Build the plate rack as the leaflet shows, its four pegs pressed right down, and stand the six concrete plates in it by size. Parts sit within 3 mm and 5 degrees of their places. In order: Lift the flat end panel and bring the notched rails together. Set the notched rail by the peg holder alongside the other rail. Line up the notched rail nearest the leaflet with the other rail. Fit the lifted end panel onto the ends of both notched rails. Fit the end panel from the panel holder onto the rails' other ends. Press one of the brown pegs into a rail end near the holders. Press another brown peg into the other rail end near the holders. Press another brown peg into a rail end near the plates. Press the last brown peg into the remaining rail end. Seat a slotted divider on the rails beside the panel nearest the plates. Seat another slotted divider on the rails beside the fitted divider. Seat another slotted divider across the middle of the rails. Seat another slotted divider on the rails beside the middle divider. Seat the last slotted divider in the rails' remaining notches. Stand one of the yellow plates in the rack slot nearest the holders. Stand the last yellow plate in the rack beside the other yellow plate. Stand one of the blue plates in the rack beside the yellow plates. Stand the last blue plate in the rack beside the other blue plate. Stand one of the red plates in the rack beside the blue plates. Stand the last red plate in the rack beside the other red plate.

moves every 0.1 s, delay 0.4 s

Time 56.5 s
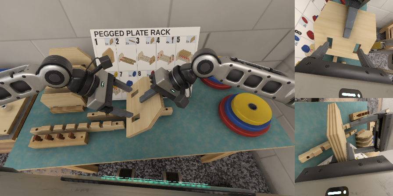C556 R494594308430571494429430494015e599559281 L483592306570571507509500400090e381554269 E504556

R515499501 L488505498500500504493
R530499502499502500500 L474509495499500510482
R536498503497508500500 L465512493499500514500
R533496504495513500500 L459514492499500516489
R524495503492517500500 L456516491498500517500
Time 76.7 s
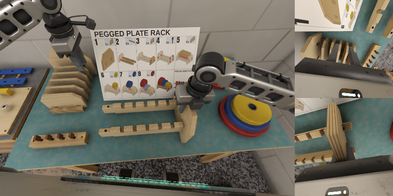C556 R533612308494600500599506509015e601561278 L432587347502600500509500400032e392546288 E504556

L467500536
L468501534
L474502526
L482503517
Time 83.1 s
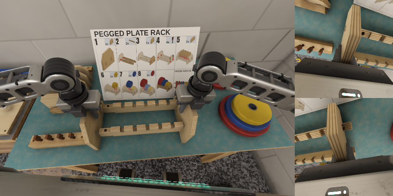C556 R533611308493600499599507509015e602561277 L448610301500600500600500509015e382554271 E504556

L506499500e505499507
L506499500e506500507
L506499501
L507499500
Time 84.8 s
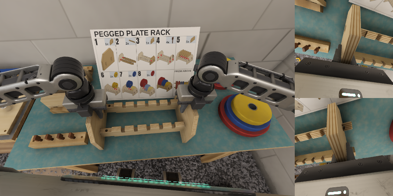C556 R534611308493600500599507508015e602561277 L452610301500600500600500509015e385555274 E504556

hold
hold
hold
hold
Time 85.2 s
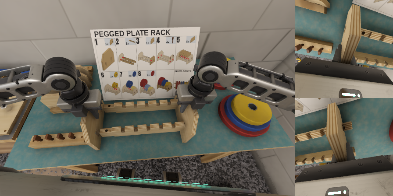C556 R534611309493600500599507508015e602561277 L449610301500600500600500509015e383554272 E504556

L501499500500502500500
L502500501500505500500
L502500502500506500500
L502500502500506500500
L503500501500505500500
L504500501
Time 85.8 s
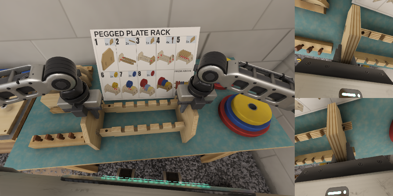C556 R534611309493600500599507508015e602561277 L450610301500600500600500504015e383554273 E504556

L504499501
L503499500
L503499500
L504499500
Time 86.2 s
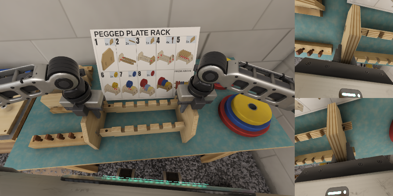C556 R534611309493600500599507508015e602561277 L451610302500600500600500499015e384555274 E504556

L503499499
hold
L500500498
L501499498
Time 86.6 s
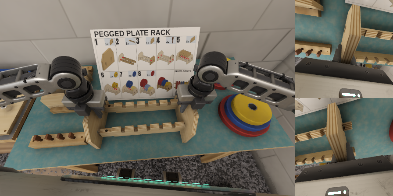C556 R534611309493600500599507508015e602561277 L452610302500600500600500499015e385556275 E504556

L501499498500499500500
L502499499500496500500
L503499499500494500500
L503499500500493500500
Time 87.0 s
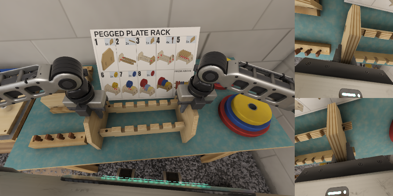C556 R534611309493600500599507508015e602561277 L453610301500600500600500499015e385556275 E504556

L502499500500495500500
hold
L501500500500499500500
hold
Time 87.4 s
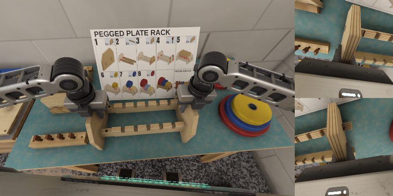C556 R534611309493600500599507508015e602561277 L454610301500600500600500508015e386557276 E504556

L500499500
hold
hold
L500498500
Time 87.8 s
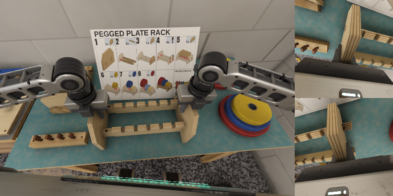C556 R534611309493600500599507508015e602561277 L454610301500600500600500509015e387557276 E504556

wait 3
L501499500
L503499501
L506499501
L506499500
L506499500
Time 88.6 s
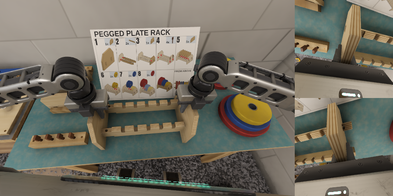C556 R534611309493600500599507508015e602561277 L454610301500600500600500509015e387557276 E504556

L506500500
L506500500
L505499500
L505499501
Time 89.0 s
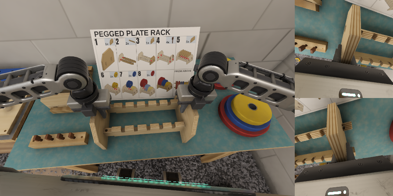C556 R534611309493600500599507508015e602561277 L456610301500600500600500509015e389558278 E504556

L506499501
L506499500
L506499500
L506499501
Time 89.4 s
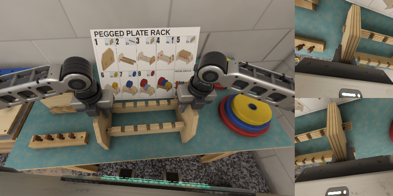C556 R534611309493600500599507508015e602561277 L459610302500600500600500509015e391560279 E504556

L505500501
L505500500
L505499500
hold
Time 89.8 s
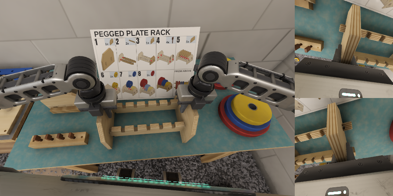C556 R534611309493600500599507508015e602561277 L461610302500600500600500509015e393561281 E504556

hold
R498499500500500500500 L501500500
R497499500500500499500 L501501501
R497499499500500498500 L501501501
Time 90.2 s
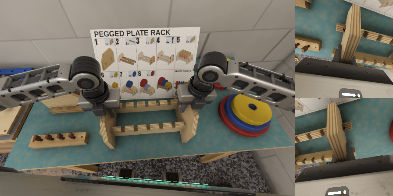C556 R534611309493600500599507508015e602561277 L463610302500600500600500509015e394562282 E504556

R497499499500500498500 L501501501
R497499499500500498500 L501501501501500499500
R497499499500500498500 L501500500
hold
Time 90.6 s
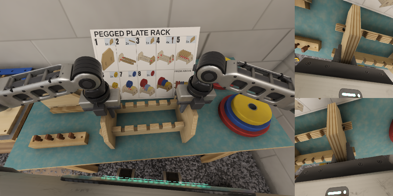C556 R533611309495600500600505508015e601561278 L463611302499600500600501509015e395562282 E504556

R498499500 L501500500500500500500
hold
hold
hold
